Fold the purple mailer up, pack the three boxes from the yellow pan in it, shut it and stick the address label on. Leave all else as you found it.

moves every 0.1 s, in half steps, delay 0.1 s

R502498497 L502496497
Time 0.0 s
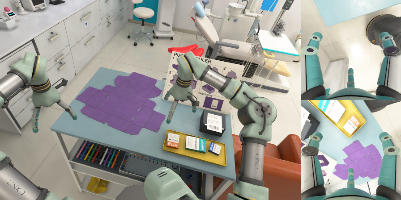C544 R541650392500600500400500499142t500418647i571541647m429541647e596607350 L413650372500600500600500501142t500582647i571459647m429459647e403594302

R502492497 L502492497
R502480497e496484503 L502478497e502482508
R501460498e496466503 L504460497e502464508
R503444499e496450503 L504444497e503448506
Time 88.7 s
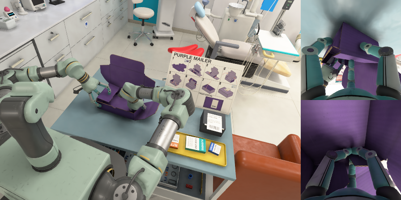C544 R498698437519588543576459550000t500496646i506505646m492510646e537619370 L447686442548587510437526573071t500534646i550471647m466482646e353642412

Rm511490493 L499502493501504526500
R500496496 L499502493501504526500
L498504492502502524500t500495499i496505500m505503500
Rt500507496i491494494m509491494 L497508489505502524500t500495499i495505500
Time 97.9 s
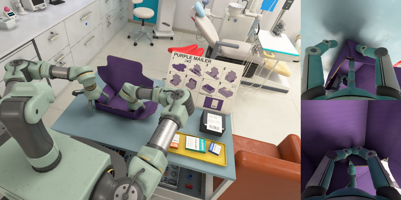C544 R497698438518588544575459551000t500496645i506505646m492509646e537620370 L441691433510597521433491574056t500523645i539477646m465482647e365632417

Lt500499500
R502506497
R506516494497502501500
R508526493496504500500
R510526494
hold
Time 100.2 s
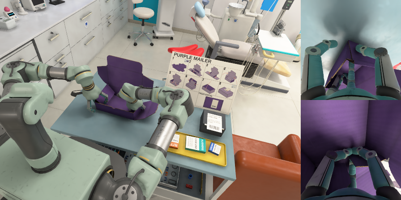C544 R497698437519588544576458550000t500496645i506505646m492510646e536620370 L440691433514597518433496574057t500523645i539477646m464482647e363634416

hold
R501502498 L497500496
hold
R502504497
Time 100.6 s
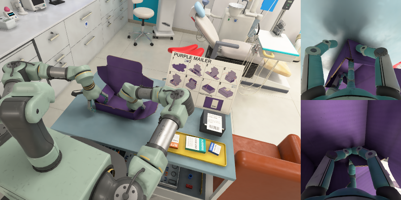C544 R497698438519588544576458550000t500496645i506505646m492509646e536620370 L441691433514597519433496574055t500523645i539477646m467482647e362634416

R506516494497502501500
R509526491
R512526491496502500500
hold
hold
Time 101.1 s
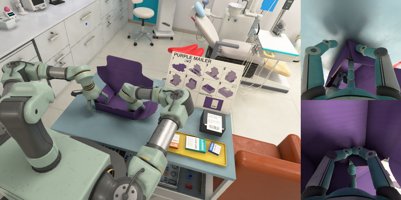C544 R497698438518588544576458550000t500497645i506505646m492510646e536620370 L441691433515597519433496574055t500523645i539477646m467482647e363634416

R511524492 L498504499
L497508498496498503500
L493512496
L493512496498496508500
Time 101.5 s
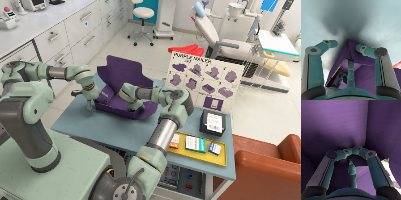C544 R497699438519588544576458550000t500497644i506505646m492510646e536620370 L441691433515597518433496574055t500523645i539477646m467482647e362634416

L495512497501498514500
L497512498502498517500
L497512498501498514500m512506498
hold
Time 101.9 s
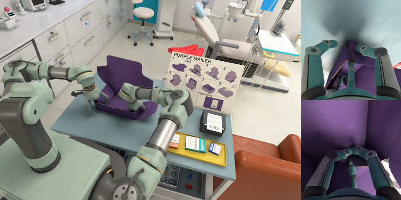C544 R497698438518588545576458550000t500497644i506505646m492510646e536620370 L440691433510597520433491574055t500523645i539477646m466482646e365632417

hold
L494514499
R502500501500500500500 L502498501500500500500
hold
hold
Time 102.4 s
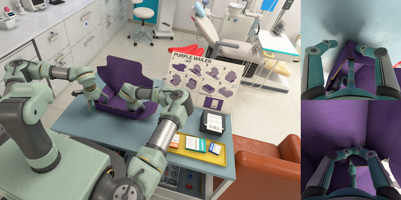C544 R497698438519588544576458550000t500496645i506505646m492510646e536620370 L441691433510597521433491574054t500523645i539477646m468482646e365632417

R502502497
hold
R503506495
R508516490497502501500
R511524488496502500500
R513526489
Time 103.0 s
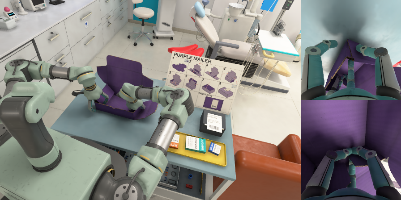C544 R497698438518587545576458550000t500496645i506505646m492510646e537620370 L441691433509597521433490573054t500523645i539477646m468482647e365632417

R513524489 L499502497
R513524489
hold
hold
L496508495497498505500
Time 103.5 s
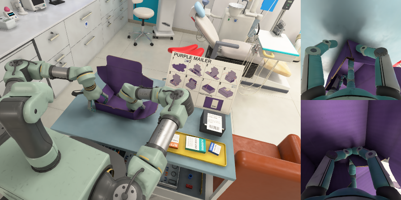C544 R497699438518587545575458551000t500497644i506506646m492510646e537620370 L441691433509597521433490574054t500523645i539477646m468482647e366632417

L491514495496498507500
L491514495496498507500
hold
hold
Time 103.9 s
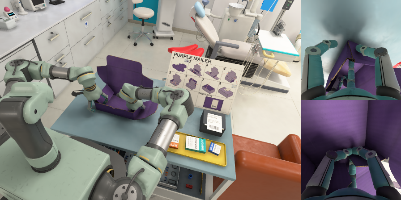C544 R497699438518587545576458551000t500497645i506506646m492510646e537620370 L440691433508597521433490573055t500523645i539477646m466483647e366632418

hold
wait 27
R513526489 L499506497
R513530489 L502502497t500502500i498501500m510504498
R515532490 L504496497498498503500t500509501i496502500m506501499
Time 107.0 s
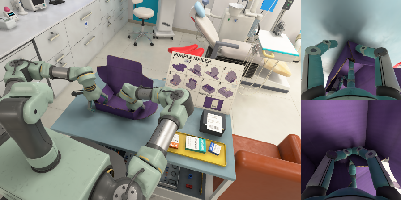C544 R497699438518587545576458550000t500497644i506506646m493511646e537620370 L440691433508598520433490573055t500523645i539477646m466483647e366632418

R515534490 L505492498t500514502i494503500m502499500
R515536490 L507488499t500512501i495503500m501498500
R515538490 L510486499502500501500t500507501
L509488500m501499500
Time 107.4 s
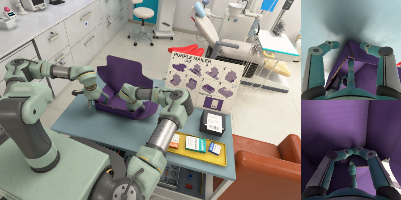C544 R496699438518587545575458550000t500498644i506507646m493512645e537621370 L441690433507598520432490573061t500537646i534480646m466481647e368631418

L507492499
hold
Lm501501500
hold
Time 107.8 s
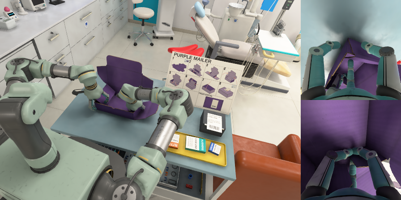C544 R496699438518587545575458550000t500499643i506507646m493512645e537621370 L441689433507597521432489573061t500538647i533481646m467480647e368630418

L504498500498500499500t500495500i497502500m500501500
L505496503492498498500t500488500i490506500
L504492505487496495500i490506500
L505490507485496494500t500494500i496502500
L505490507485496494500i499501500m501501500
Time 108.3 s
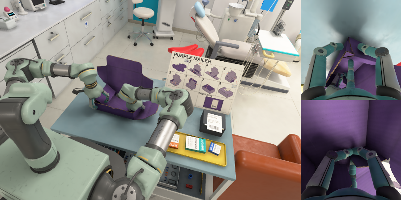C544 R496699438518587545575458550000t500499643i506507646m493512645e537621370 L442688433509598515431496572047t500528647i525486646m467480647e367631418

L504492505t500489496i488507495m515509496
L502492501494498499500t500478490i475515486m528517488
L500494500496500503500t500471485i467519478m535520481
L501494498496500503500t500477488i476515485m520512490
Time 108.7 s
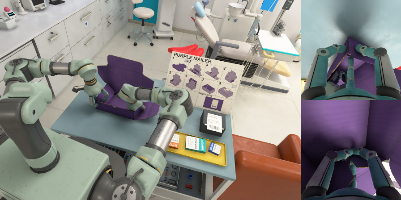C544 R496699438519587545575458550001t500499643i506507646m493512645e537621370 L441687434511599510430500571018t500519644i513489642m487491640e367631418

L501494498t500483493i486514492m503503501
L501494498497500501500t500490497i495512497m492498506
R514536492 L503496504t500494498i500511498m487495506
L505498507t500497499i504509500m486495505
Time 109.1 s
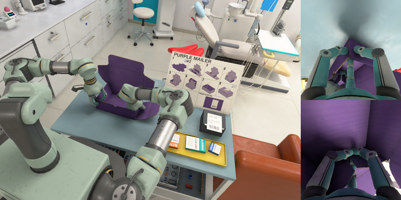C544 R497699438519587545575458550001t500499643i506507646m493512645e537621370 L441686433510599508430501571018t500517644i512492643m483490644e367631418

L508500511t500499500i505503501
L508504514t501500500i504498502
L509508512502500501500t500501500i503496502
L508512507503500502500t500501500i501496501m499500500
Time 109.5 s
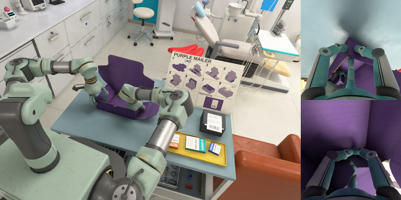C544 R497699438519587545576458550001t500499643i506508646m493513645e537621370 L442687435510599508430501571031t500520646i519492645m474486646e368631418

L508514502506500501500t500501500i500496500m498500500
L507518499508500502500i500498500m498499500
L505522498511500501500i501499500
L504522497510500503500m499499500
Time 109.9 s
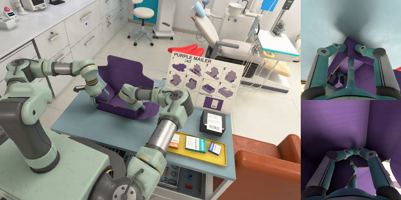C544 R497699438519587545575458550001t500499643i506508646m493513645e537621370 L442689435509599513430497571036t500522646i521489646m472484646e368632418

L504516497506500501500t500499500i499500500m501500500
L504510497t500497499i497502499m504502499
Lt500496499i495503498m506503498
hold
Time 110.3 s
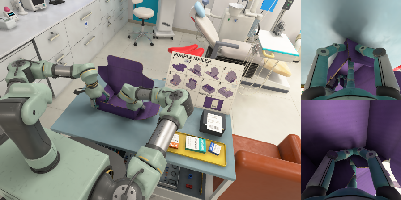C544 R497699438519587545575458550001t500499643i506508646m493513645e537621370 L442691435509598516430495571036t500522646i520489646m472484646e368633418

Li496502499m505502499
Lm503502500
Lt500497499i498501499m502501500
Lt500496499i496502499m503502500
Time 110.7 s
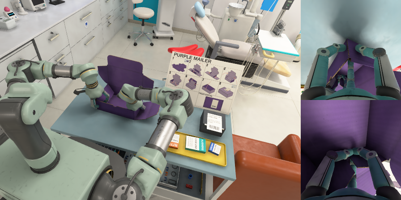C544 R497699438519587545575458550001t500499643i506508646m493513645e537621370 L442691435509598515430495571034t500522646i520489646m474484646e368633418

L501506498501502503500t500488495i486508493m514508495
L499510497503502504500t500478489i475515485m525515487
L498512495503502506500t500473485i469518478m530518481
L500510496504502505500i473518480m519512489
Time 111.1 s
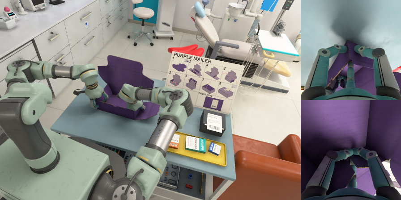C544 R497699438519587545575458550001t500499643i506508646m493513645e537621370 L441692435507598517430493571019t500517644i514490643m486490642e368633418

L500510496t500475485i474520480
L498510495503500504500i476520481
L497508494i478520482
L495508493502500501500m517510490
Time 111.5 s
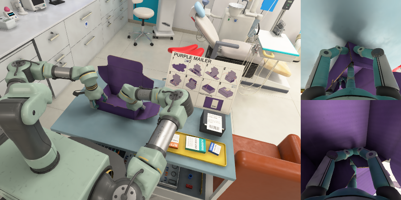C544 R497699438519587545575458550001t500499643i506508646m493513645e537621370 L441693434506598519431491572015t500516644i510491642m485491642e368633418

L492508493502500501500i481520483
L490508492
hold
L494506494t501476485i484521484m519511489
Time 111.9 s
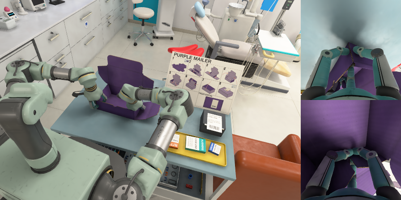C544 R497699438519587545576458550001t500499643i506508646m493513645e536621370 L440693433507598520431490572013t500515644i507492641m484491643e367633418

hold
hold
L495506497i486521485
hold
hold
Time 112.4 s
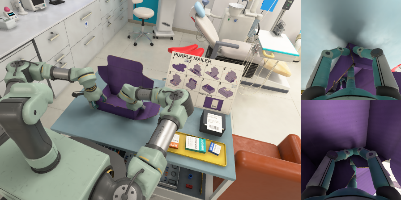C544 R497699438519587545576458550001t500499643i506508646m493513645e536621370 L440693433507598520431490572012t500514643i507492641m484491643e366633418

Lt500476484i487522485m519511488
L495506497498498499500
L495506497495498493500
L493504496494498490500i488522485
L495504497494500490500
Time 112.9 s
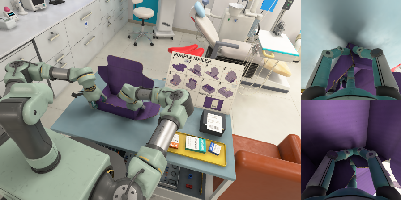C544 R497699438519587545576458550001t500499643i506508646m493513645e536621370 L440693433510598519431493572012t500513643i507494641m484491643e364635417

L495504497497500498500
L497504496501500507500i487519487
L499504497503498515500
L500504496504500514500t500479486i486514488m520513487
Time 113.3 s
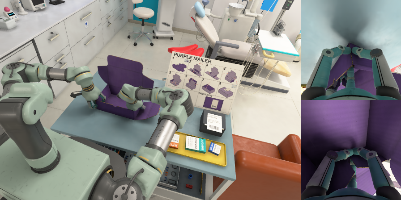C544 R497699438519587545575458550001t500500643i506508646m493513645e536621370 L439693433512598518431495572011t500511642i509499641m483490643e364634417

L499506497501500510500
Lm520514486
hold
hold
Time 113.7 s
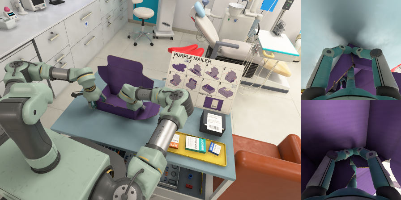C544 R497699438519587545575458550001t500499643i506508646m493513645e536621370 L439693433508598520431491572011t500512642i509499641m483490643e365634417

R511524492 Li486512489m520514486
R510514494494502499500
R510506494
R507502495 L499504497
R507500495 Li486511489m520515486
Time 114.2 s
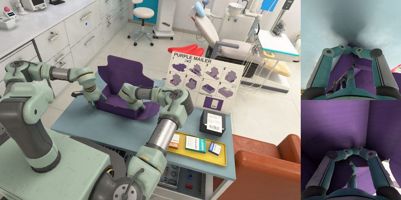C544 R497699438520588544575458551000t500498644i506506646m492511646e536620370 L439693433507598520431491572011t500511642i509499641m484491643e365633417

R507500495
R506500494
R506500494m511490493
Li485510489m519516485
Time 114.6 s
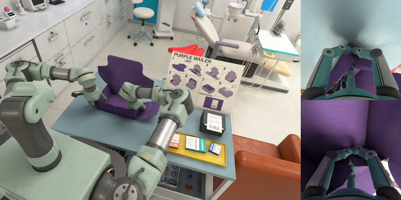C544 R497698438519588543576459551000t500496645i506505646m492509646e536619370 L439693433507598519431491572011t500511642i509499641m484491643e365633417

R505500496
hold
hold
R504498497 Li486509490m519517485
R504494497
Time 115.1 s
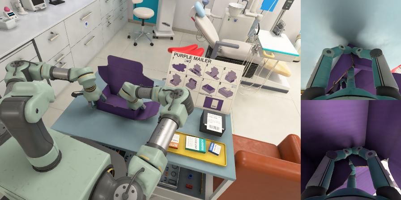C544 R498698438519588543576459551000t500496645i506505646m492509646e536619370 L439693433507598519431491572010t500511642i509499641m484491643e365633417

R504492497
R503490499
hold
R500492500
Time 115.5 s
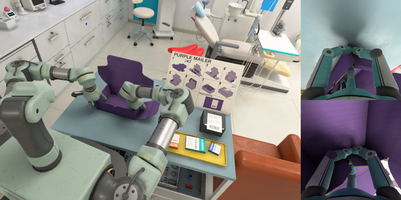C544 R498697438520588542576459551000t500496645i507504646m492509646e536619370 L439693433507598519431491572010t500511642i509499641m484491643e365633417

Li486508491m519518485
hold
hold
hold
hold
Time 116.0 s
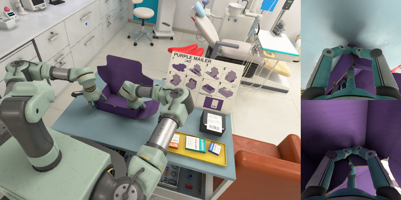C544 R498697438520588542576459551000t500496645i507504646m492509646e536618370 L439693433507598519431491572010t500511642i509498641m484491643e365633417

R500496496
hold
Lt501479486i486507491m519518484
R502496497
hold
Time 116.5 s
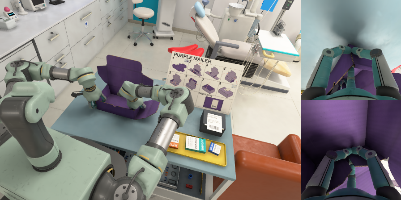C544 R498697438520588543576459551000t500496645i507504646m492509646e536618370 L439693433507598519431491572010t500511642i509498641m484492643e365633417

hold
R501498498495500502500
R501498498491500504500
R501496498488500505500
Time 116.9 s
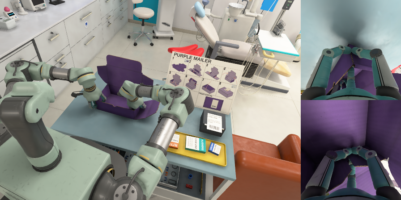C544 R498697438519590540576461552000t500496646i507504646m492509646e536618370 L439693433507598519431491572010t500511642i509498641m484491643e365633417

R501496498488500505500 Lt501480486i486507492m519519483
R501496498489500503500
hold
hold
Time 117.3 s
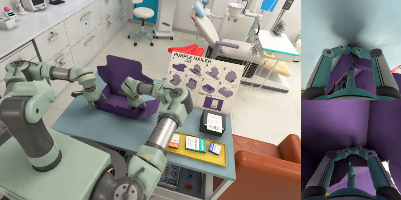C544 R498697438517593534577466554000t500495646i506504646m492509646e535618370 L439693433507598519431491572010t500511642i509498641m484492643e365633417

hold
hold
R502498497t500512493i484490489m516488489 L501506498t501485491i490504496m515518487
Rt500513492i483489488m517487488 L501508498t501487493i494502498m512517489
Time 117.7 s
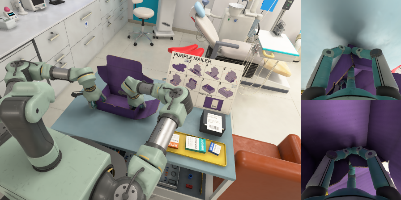C544 R498697438517593534577466554000t500496646i506504646m492509646e535618371 L439693433507598519431491572010t500511642i509498641m484492642e365633417

R502500497i482489488 L503512499t501488494i496501499m509516491
R501500498 L503514499499500502500t501490494i497500500m508515492
L503518499t501490494i498500500m506514493
L503522499t501491495i498500500m505513494
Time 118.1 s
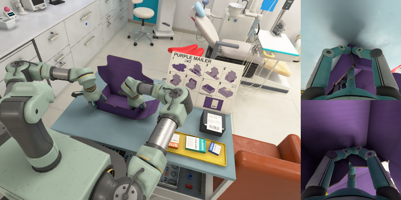C544 R498697438517592534577466554000t500496645i506504646m492509646e535619371 L439693433507598519431490572011t500512642i510497642m484492642e366634417

L501526498t501491496i498500500m504512495
L501530498t500493497i491503494m509503497
L501532498m508502498
L503530499i492502496
